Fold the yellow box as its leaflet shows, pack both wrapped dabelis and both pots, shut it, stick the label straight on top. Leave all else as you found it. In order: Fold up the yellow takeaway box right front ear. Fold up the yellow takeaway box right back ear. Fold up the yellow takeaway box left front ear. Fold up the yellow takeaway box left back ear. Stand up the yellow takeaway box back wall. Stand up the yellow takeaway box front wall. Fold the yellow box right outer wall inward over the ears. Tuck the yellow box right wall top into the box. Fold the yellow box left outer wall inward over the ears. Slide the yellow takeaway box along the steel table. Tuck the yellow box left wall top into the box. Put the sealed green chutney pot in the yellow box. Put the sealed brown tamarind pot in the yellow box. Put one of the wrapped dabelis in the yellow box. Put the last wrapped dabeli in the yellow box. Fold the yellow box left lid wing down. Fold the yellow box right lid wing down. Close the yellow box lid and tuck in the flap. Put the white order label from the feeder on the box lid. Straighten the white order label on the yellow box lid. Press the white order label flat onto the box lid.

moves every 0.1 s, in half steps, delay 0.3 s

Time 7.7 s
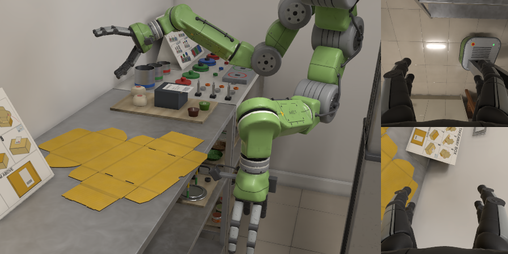C523 R438595617413541471461409487126t518426647i518574647m482574647r482426647e564598624 L535650465500600500530500595126t518574647i518426647m482426647r482574647e580598526

R506508503504500499500t500507500i500493500m500493500r500507500 L484502499500512502500t500493500i500507500m500507500r500493500
R506518509509498495500t500512500i500488500m500488500r500512500 L462504495497528504500t500488500i500512500m500512500r500488500
R506526513514496492500t500511500i500489500m500489500r500511500 L444506494497540506500t500489500i500511500m500511500r500489500
R505528515516496493500t500508500i500489500m500489500r500511500 L436506495497546506500t500492500i500511500m500511500r500489500
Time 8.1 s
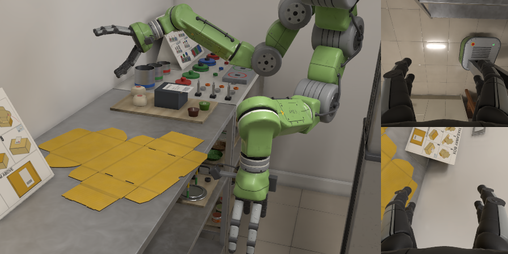C523 R438595617413541472462409487126t518428647i518573647m482573647r482428647e564598624 L535649465500600500531500595126t518572647i518428647m482428647r482572647e580597526

R509530516518498491500t500506500i500489500m500489500r500511500 L427504497497550506500t500494500i500511500m500511500r500489500
R511530518520496489500t500505500i500489500m500489500r500511500 L423504501495552507500t500495500i500511500m500511500r500489500
R513530520520496489500t500505500i500489500m500489500r500511500 L418502504494554509500t500495500i500504500m500504500r500496500
R514532523520496489500t500507500i500489500m500489500r500511500 L413500509494558509500t500493500i500504500m500504500r500496500
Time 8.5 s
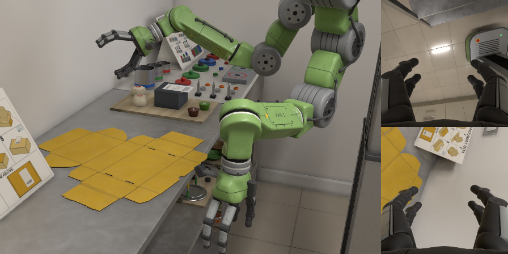C523 R439601620416547474458412477101t518441647i518558647m482558647r482443647e564598625 L523651463497600499557503582101t518559647i518442647m482442647r482558647e577599522

R518532524520496487500t500508500i500489500m500489500r500511500 L408498514492560509500t500499500i500503500m500503500r500497500
R518532525520494487500t500509500i500489500m500489500r500511500 L405496520492562509500t500492501i500519499m500519499r500481499
R520530526522494488500t500509500i500488500m500488500r500512500 L400494527492564509500t500499500i500501500m500501500r500499500
R521530528523494486500t500509500i500488500m500488500r500512500 L397492533490566508500t500495500i500504500m500504500r500496500
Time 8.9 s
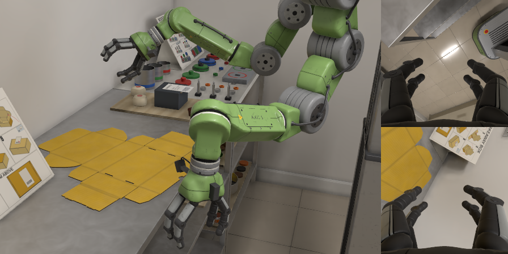C523 R442608624421557480452420463079t518449647i518544647m482544647r482456647e564598625 L505652464491600497584509553085t518551647i518450647m482450647r482550647e570600516

R523528528523494486500t500509500i500487500m500487500r500512500 L395490541490568510500t500500499i500492500m500492500r500508500
R525528529523494484500t500512500i500494500m500494500r500506500 L394486548488568510500
R527526529521492483500t500512500i500495500m500495500r500505500 L395482555488568512500
R529522530521492483500t500506499i500496499m500496499r500504499 L396480563488570512500
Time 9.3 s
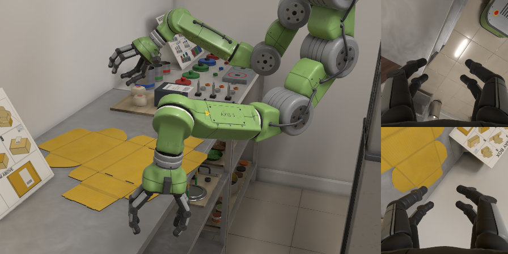C523 R446615629427567486447432449053t518461647i518530647m482530647r482470647e564598625 L483651469485599496598516509074t518548647i518457647m482457647r482543647e560599512

R531522530521492483500t500510497i500483495m500483495r500517495 L400478570486570512500
R531520530521492483500t500504500i500499500m500499500r500501500 L403476576486568512500
R533516530519492483500t500507499i500492498m500492498r500508498 L406474583486568512500
R535514531519492483500t500500501i500507502m500507502r500493502 L409470588486566512500
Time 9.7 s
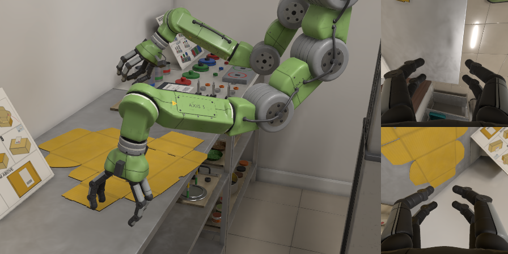C523 R451621636436577494443448436034t518473646i518522646m482522647r482478646e563597626 L460648481476597497589520459080t518548647i518452647m482452647r482548647e548597511

R535512531519492483500i500506501m500506501r500494501 L417468591483566513500
R536510529519492483500 L422466596483564513500
R536508527517494483500 L430466599483562513500
R536508527515494482500 L436464598483560513500
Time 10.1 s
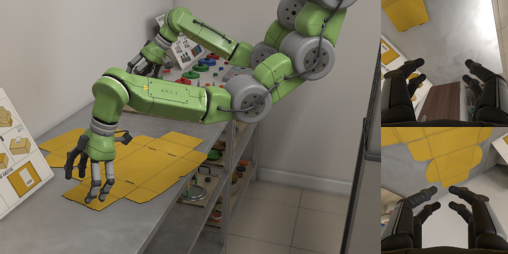C523 R458625642445584502442464426024t518478646i518518646m482518646r482482646e564598627 L440643498469595500558519421080t518548647i518452647m482452647r482548647e536593513

R536504527515492484500 L444466600485556514500
R536502527515492484500 L448464599485554514500
R534500524515494484500 L457466594486550512500
R533498522513494486500 L462464591486546512500
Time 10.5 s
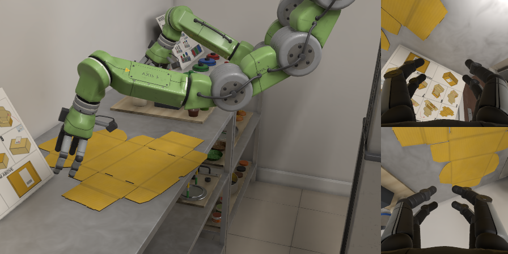C523 R465627648456589510443480420029t518477646i518523646m482523646r482477646e564598627 L424636518461592504516511402080t518548647i518452647m482452647r482548647e527588519

R529498517510494488500 L469468586486542512500
R527498517508496487500 L474470581488540512500
R518498511508498491500 L486480554493526507500
L496488522497510504500
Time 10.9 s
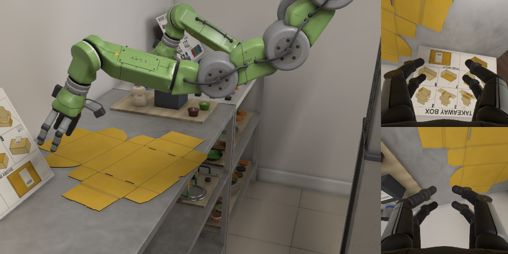C523 R471627653464592517446494416029t518477646i518523646m482523646r482477646e565598627 L414629538456590509481500402080t518548647i518452647m482452647r482548647e519582526

R504498499
hold
hold
hold
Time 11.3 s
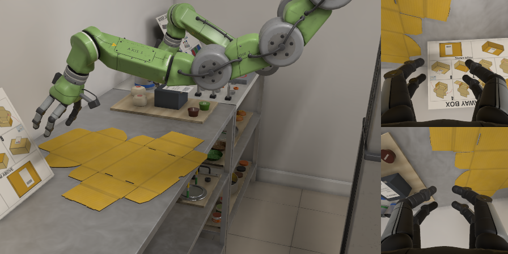C523 R474627655468593520447500415029t518477646i518523646m482523646r482477646e565598627 L411626547454588511466494406080t518548647i518452647m482452647r482548647e516579531

R504500501
R504502501 L506500501
hold
hold
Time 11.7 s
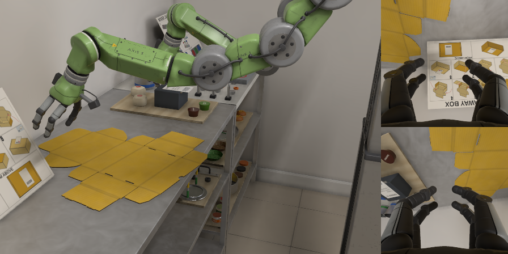C523 R474627655468593520447500415029t518477646i518523646m482523646r482477646e565598627 L411626547454588511466494406080t518548647i518452647m482452647r482548647e517580531

hold
L502498498
hold
hold
hold
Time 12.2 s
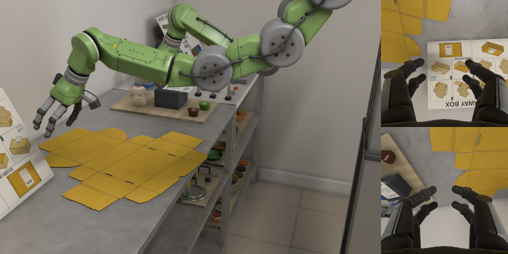C523 R475628655468593520447500415029t518477646i518523646m482523646r482477646e565598627 L411627547454588511466494406080t518548647i518452647m482452647r482548647e517580531

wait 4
Re502486500
Re504480501
Re506472499
Re510464500
Re513454498
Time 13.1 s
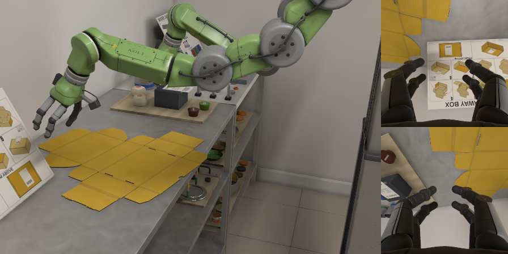C523 R475628655468593520447500415029t518477646i518523646m482523646r482477646e565598627 L411627547454588511466494406080t518548647i518452647m482452647r482548647e517580531

Re517444497
Re519432497
Re521424496
Re521424496
Re521424496
Re521424496
Re521424496
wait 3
R504504501 L504502501
R504514501e498514502 L504514501e496512501
R504530501e496530501 L504530501e496528501
R502544500e496542501 L502544500e496540501
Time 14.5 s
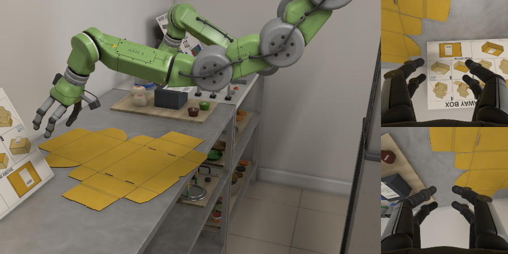C523 R474628655468593520447500415029t518477646i518523646m482523646r482477646e565598627 L411627547454588511466494406080t518548647i518452647m482452647r482548647e517580531

R500552500e498544502 L502552500e496544499
R502552500e498544502 L502552500e496544499
R502548500e498544502 L504548501e498544500
R504540501e496544501 L504540501e496542499
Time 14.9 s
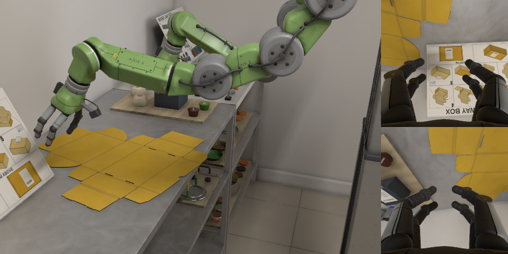C523 R475635655468593520447500415029t518477646i518523646m482523646r482477646e565604627 L411634547454588511466495406080t518548647i518452647m482452647r482548647e517585531

R504542499e496544501 L504542499e496544499
R502544498e496544501 L502542498e496542499
R502546500e496544501 L502544500e496542501
R502542500e496542501 L502542500e496542501
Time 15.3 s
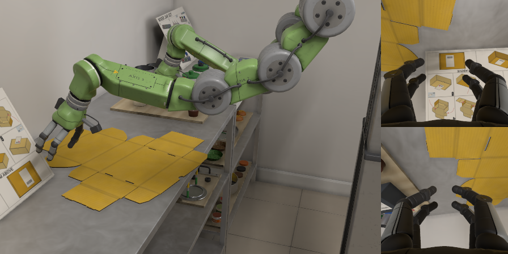C523 R475645655468593520447500415029t518477646i518523646m482523646r482477646e565614627 L411644547454588511466495406080t518548647i518452647m482452647r482548647e517595531

R502534500e493540503 L502532500e496540501
R502518500e491530503 L502518500e496530501
hold
hold
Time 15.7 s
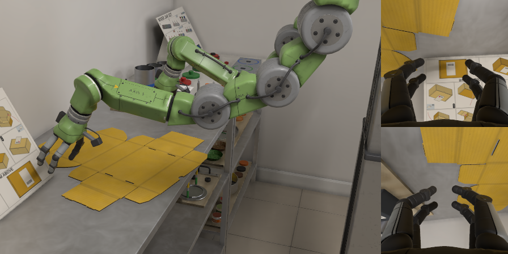C523 R475655655468593520447500415029t518477646i518523646m482523646r482477646e566623627 L411654547454588511466494406080t518548647i518452647m482452647r482548647e517605531

hold
hold
hold
R496534501 L499532508
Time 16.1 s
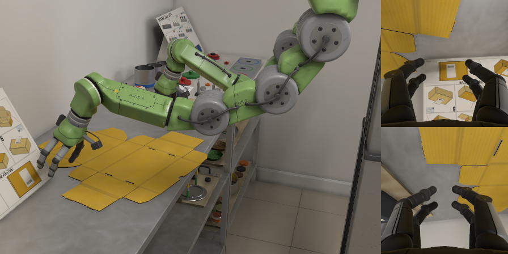C523 R475656655468593520447500415029t518477646i518523646m482523646r482477646e565627627 L411655547454588511466494406080t518548647i518452647m482452647r482548647e517609531

R491568503 L498566514
R489584504 L497584518500502500500
R489576504 L495578515
R494560499 L500560510
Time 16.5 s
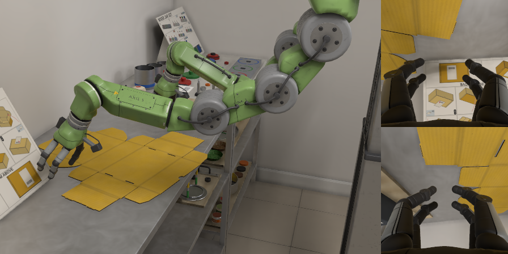C523 R474661655468593520447500415029t518477646i518523646m482523646r482477646e565627627 L411660548454588511466495406080t518548647i518452647m482452647r482548647e517609531

R501542496 L507540505
R505520497 L508518501
hold
R504518499i500502501
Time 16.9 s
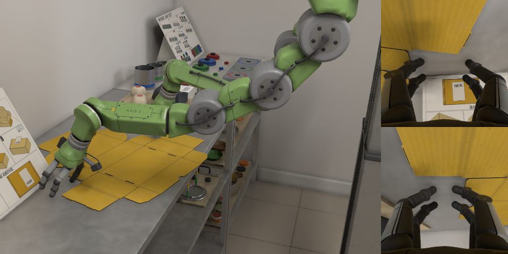C523 R471674655468593520447500415029t518477646i518522646m482523646r482477646e566628627 L410673550454588512465495406080t518548647i518452646m482452647r482548647e515609532

hold
Ri500502502
Rt501500501i500503502
Li500498501
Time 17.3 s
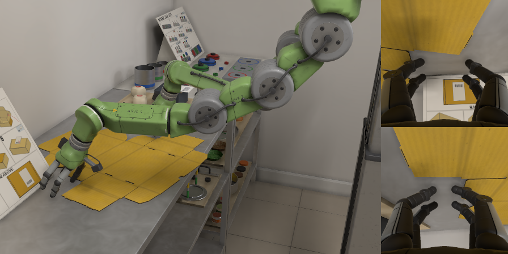C523 R472675655468592520447500415028t518477646i518522645m482523646r482477646e566628627 L410674550454588513466496406079t518548647i518453646m482452647r482548647e515609532

Rt501500501
Ri500504502
Li500498502
hold
Ri500505502
Ri500505503e504508499 Li500497501
Re504508499
Rt502499501i500506503e504506499
Re504502499
Ri500507502e508448499
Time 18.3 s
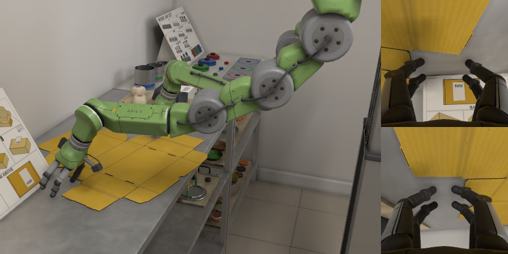C523 R472674655468592520447500415028t518477647i518521646m482523646r482477646e566628627 L410673550454588513465496406079t518548647i518453647m482452647r482548647e514609532

Ri500508502e509438497 Li500497501
Re511426498
Rt501499500e511412498
Ri500508502e511398498
R506516491e513390496 L512514502i500496501
R510512479i500509502e512508490 L526510504
R517510473498498500500t500499501i500509503e519512487 L542508503
R522510481498496500500e522512492 L551510501496500497500i500496500
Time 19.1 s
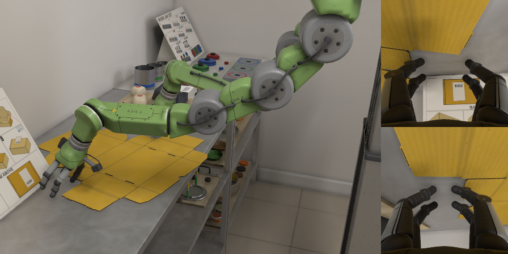C523 R472674655468592520447500415028t519477646i518521646m482523646r482477646e566628627 L410673550454588513465496406079t518548647i518453647m482452647r482548647e514609532

R527510497500494500500e523512498 L555510498497498495500
R532510504500492498500e527512499 L562510495497498495500
R537512509500490498500i500504501e530514501 L568510494497500495500
R538512513500488498500t500501499i500501500e532514502 L572510492499500494500
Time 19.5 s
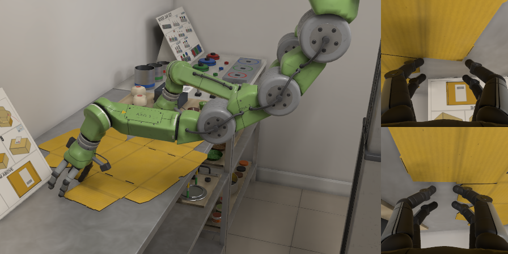C523 R474674652467593519449499414033t519477647i518525647m482523646r482477646e568630625 L417673551455588513466496406081t518548647i518451647m482452647r482548647e521615532

R542512514502488498500i500499500e532514502 L576510493499498494500i500497500
R542512514502488498500i500497500e533512500 L580510494497498493500
R542512514503488496500i500495500e531512499 L582510494497500491500i500497499
R541512511501488496500i500494500e531510499 L580510494497500491500
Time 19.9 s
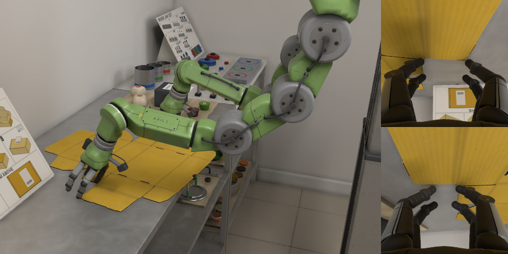C523 R480674653465592516455499411037t519477647i518530648m482523646r482477646e574633626 L430674550457590513467498406080t518548647i518452647m482452647r482548647e532622531

R539510511502488498500i500494500e531510499 L576510493499498494500
R537510509502488498500i500493500e529510497 L570510494499498494500
R535510508502490498500i500494500e525510498 L564508495499500494500
R531510508503490496500i500494500e521508498 L556508496497500493500i500500501
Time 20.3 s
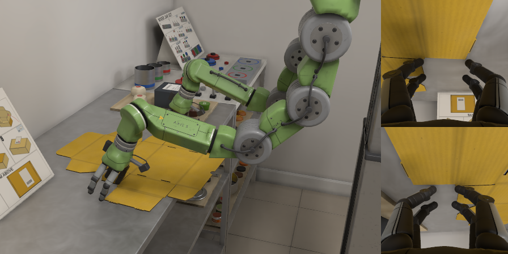C523 R487674655464593513463498407034t519477646i518527647m482523646r482477646e580635626 L446674548461591512469499405081t518548647i518451646m482452647r482548647e544628529

R523510506e514504498 L541508497
Re526398492 L523508498
R512494502495498495500e495498505 L509492506497508495500i500503501
R520468503484496489500e479492517 L507466516492520490500
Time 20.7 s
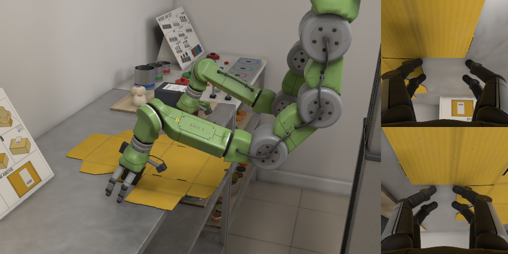C523 R492674657464592511469499405030t519477646i518524647m482523646r482477646e585637626 L457675548464592512470500405083t518548646i518449646m482452647r482548647e554631528

R533454498470496485500i500499499e473488526 L511454532490534490500i500503501
R553470487458496485500i500502499e485490528 L520470546487546492500i500501500
R567492479450496483500e499496526 L531494556487554494500
R571500476446496484500i500502500e506496525 L534502559487556494500
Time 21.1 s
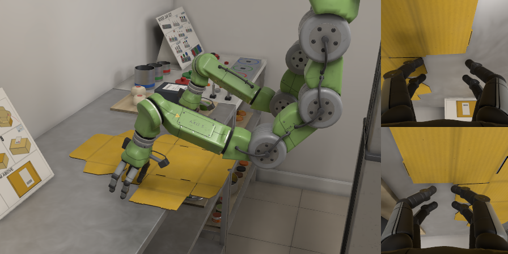C523 R495671657468595503470493405027t519477646i518520647m482523646r482477646e584636627 L459671550469594512461499408081t518548647i518451647m482452647r482548647e554630528

R570500474446494484500e506496525 L532504558487558494500
R568502473446494484500e510492524 L530504560487558494500
R567504475446494482500 L532506558487556492500
R567504475444496482500 L532502558489556492500
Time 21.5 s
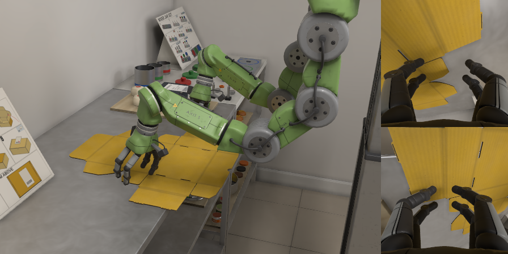C523 R509669651479593469470464411029t519477646i518522646m482523646r482477646e584635632 L465669561478597513430494429080t518548647i518452647m482452647r482548647e551628531

R556500479456494484500 L532504558489556494500
R534496490475492490500 L532506558489556494500
R514490498 L532506558489556494500
Re476324520 L532506558489556494500e477546541
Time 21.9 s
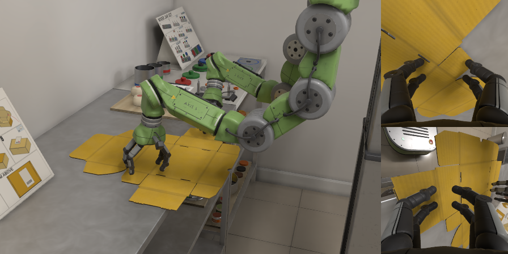C523 R522670645487577437467437430029t519477646i518522646m482523646r482477646e588631635 L471670574488599511407493464080t518548647i518452647m482452647r482548647e549623536

Re483344515 L530506558489556494500e476560543
Re483352513 L535498565487564492500e477548551
Re483348513 L536496559487558492500e480528547
Re483348513 L521500528493530495500e487528528
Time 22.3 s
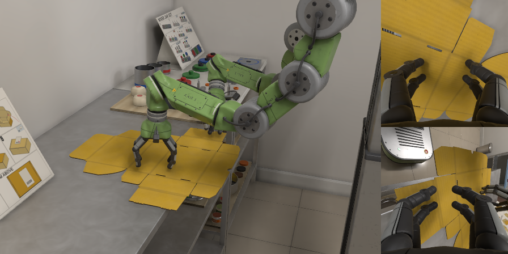C523 R525669645492573432468433433029t519477646i518522646m482523646r482477646e587622636 L477672585495600506400495499080t518548647i518452647m482452647r482548647e546616542

Re483348513 L508502501496506497500e490536510
Re483348513 Le491536506
Re483348513 Le491536506
Re483348515 Le491538505
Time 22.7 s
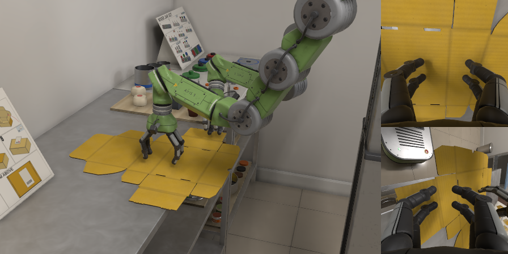C523 R525669645493573432467434433029t519477646i518522646m482523646r482477646e587623636 L482672595500600500405500530080t518548647i518452647m482452647r482548647e544617548

Re483348515 Le491538506
Re483348513 Le491538506
R502498498e483348513 Le491538505
Re483348513 Le491538506
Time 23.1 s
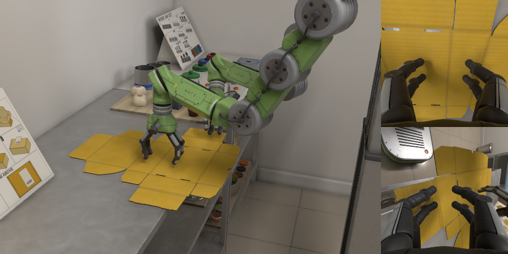C523 R525669645493573432467434433029t519477646i518522646m482523646r482477646e587623636 L482672594500600500404500530080t518548647i518452647m482452647r482548647e544617549

R503494496e486352512 Le491538506
R503492494e486356510 Le491538506
Re486356510 Le491538506
Re486356510 Le491538506
R503492496e488356510 Le491538506
Re488356510 Le491538506
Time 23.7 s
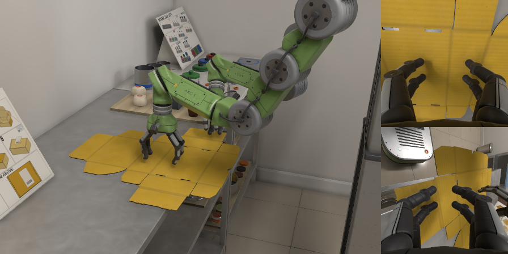C523 R525669645493573432467434433029t519477646i518522646m482523646r482477646e587623636 L482672594500600500404500529080t518548647i518452647m482452647r482548647e544617549

Re488356510 Le491538506
Re488356510 Le491538506
Re488356510 Le491538506
Re500492500
hold
R501496496 B496500500
B485501499
B469503498
B457504497
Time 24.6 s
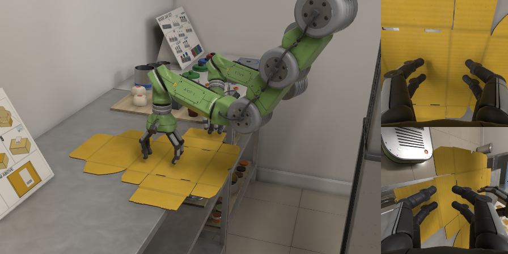C523 R525668645492573432468434433029t519477646i518522646m482523646r482477646e588622636 L481672594500600500404500530080t518548647i518452647m482452647r482548647e544616549

B456504497
B465503498
L498500500 B482501499
hold
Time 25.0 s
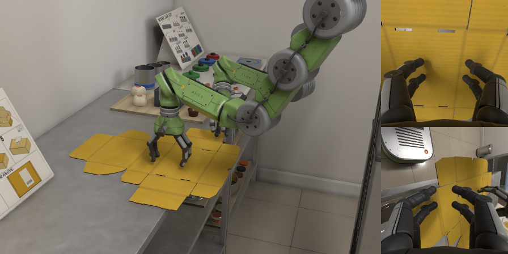C523 R534669641493573432467434433029t519477646i518522646m482523646r482477646e598622632 L491673591501600499405501530080t518548647i518452647m482452647r482548647e554616545

hold
hold
hold
hold
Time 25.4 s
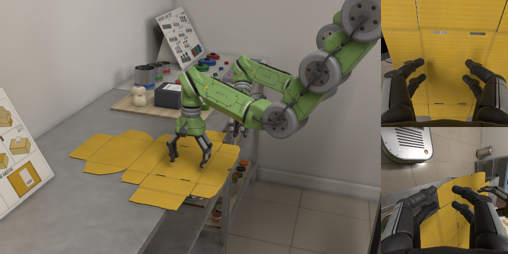C523 R546667637491573432467434433029t519477646i518522646m482523646r482477646e607622629 L503671587499600500405499530080t518548647i518452647m482452647r482548647e562615542

hold
hold
hold
hold
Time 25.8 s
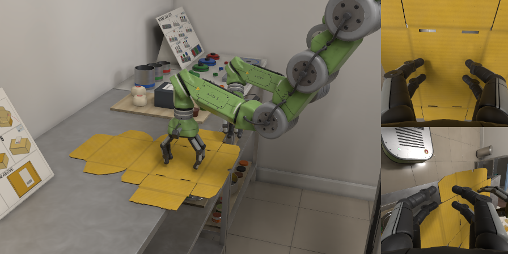C523 R543669638492573432467434433029t519477646i518522646m482523646r482477646e606622629 L499673588501600499405501530080t518548647i518452647m482452647r482548647e562616542

hold
R501518496 L500512498
R503534494 L503524496
R503542494 L503528494
